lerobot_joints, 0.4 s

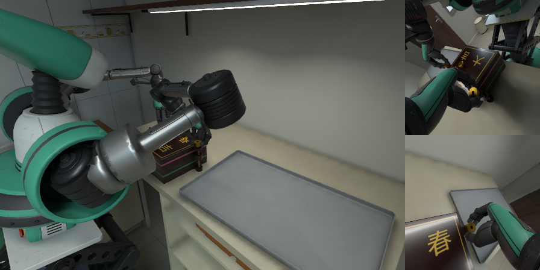R joints 128 27 -106 114 83 -102 131, 467 -80 123, 0 1 -100, 66 -75 0, 21, tips 15 29 124, 25 65 126, 6 65 126, -10 43 56, -22 42 51. L joints 115 52 -100 92 135 -83 -81, 477 162 120, 1 -1 -100, 46 89 0, 21, tips 17 -29 124, 24 -64 126, 6 -65 126, -10 -43 56, -22 -42 51. Torso joints 189. Base. Camera -16 -643 529, 60 66 -46, 73 -68 -3
{"right_j1.pos": 127.6, "right_j2.pos": 26.9, "right_j3.pos": -105.8, "right_j4.pos": 114.3, "right_j5.pos": 82.6, "right_j6.pos": -102.2, "right_j7.pos": 130.8, "right_grip.pos": 22, "right_thumb_x.pos": 14.5, "right_thumb_y.pos": 29.5, "right_thumb_z.pos": 124.4, "right_index_x.pos": 24.6, "right_index_y.pos": 65.2, "right_index_z.pos": 125.7, "right_middle_x.pos": 6.4, "right_middle_y.pos": 65.3, "right_middle_z.pos": 125.7, "right_ring_x.pos": -10.4, "right_ring_y.pos": 43.2, "right_ring_z.pos": 55.7, "right_little_x.pos": -21.9, "right_little_y.pos": 41.8, "right_little_z.pos": 50.9, "left_j1.pos": 115.0, "left_j2.pos": 52.1, "left_j3.pos": -99.8, "left_j4.pos": 91.8, "left_j5.pos": 134.9, "left_j6.pos": -83.2, "left_j7.pos": -80.5, "left_grip.pos": 21, "left_thumb_x.pos": 17.1, "left_thumb_y.pos": -29.4, "left_thumb_z.pos": 124.5, "left_index_x.pos": 24.5, "left_index_y.pos": -64.4, "left_index_z.pos": 125.8, "left_middle_x.pos": 6.3, "left_middle_y.pos": -65.4, "left_middle_z.pos": 126.1, "left_ring_x.pos": -9.9, "left_ring_y.pos": -42.6, "left_ring_z.pos": 56.0, "left_little_x.pos": -22.0, "left_little_y.pos": -41.8, "left_little_z.pos": 50.6, "t1.pos": 189.0, "forward.pos": 0.0, "left.pos": 0.0, "turn_left.pos": 0.0}

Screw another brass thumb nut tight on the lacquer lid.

{"right_j1.pos": 127.8, "right_j2.pos": 30.3, "right_j3.pos": -105.5, "right_j4.pos": 118.1, "right_j5.pos": 78.7, "right_j6.pos": -97.9, "right_j7.pos": 121.7, "right_grip.pos": 29, "right_thumb_x.pos": 14.4, "right_thumb_y.pos": 25.4, "right_thumb_z.pos": 124.2, "right_index_x.pos": 24.7, "right_index_y.pos": 69.3, "right_index_z.pos": 125.6, "right_middle_x.pos": 6.3, "right_middle_y.pos": 69.3, "right_middle_z.pos": 125.5, "right_ring_x.pos": -10.2, "right_ring_y.pos": 42.7, "right_ring_z.pos": 55.8, "right_little_x.pos": -21.4, "right_little_y.pos": 41.3, "right_little_z.pos": 51.3, "left_j1.pos": 115.9, "left_j2.pos": 55.6, "left_j3.pos": -100.0, "left_j4.pos": 96.0, "left_j5.pos": 133.0, "left_j6.pos": -77.3, "left_j7.pos": -70.6, "left_grip.pos": 29, "left_thumb_x.pos": 16.6, "left_thumb_y.pos": -25.0, "left_thumb_z.pos": 124.4, "left_index_x.pos": 24.0, "left_index_y.pos": -69.0, "left_index_z.pos": 125.8, "left_middle_x.pos": 6.4, "left_middle_y.pos": -69.9, "left_middle_z.pos": 126.1, "left_ring_x.pos": -10.0, "left_ring_y.pos": -41.6, "left_ring_z.pos": 57.0, "left_little_x.pos": -21.8, "left_little_y.pos": -41.3, "left_little_z.pos": 51.6, "t1.pos": 188.9, "forward.pos": 0.1, "left.pos": 0.1, "turn_left.pos": 0.0}
